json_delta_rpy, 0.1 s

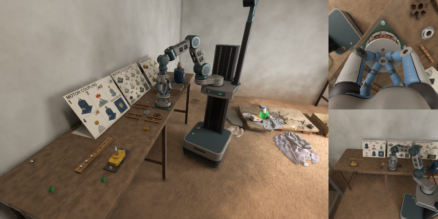R 558 -264 116, 0 0 -100, 26 -97 0, 20, tips 0 -20 156, 20 0 154, 0 19 155, -19 0 156. Base. Camera 1525 419 617, -72 -50 -49, -57 82 -1

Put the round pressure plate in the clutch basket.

{"arm": {"position": {"x": 0.0, "y": -0.2, "z": -2.6}, "grip": 0.03, "middle": {"middle_x": -1.0, "middle_y": 0.0, "middle_z": 0.0}}}
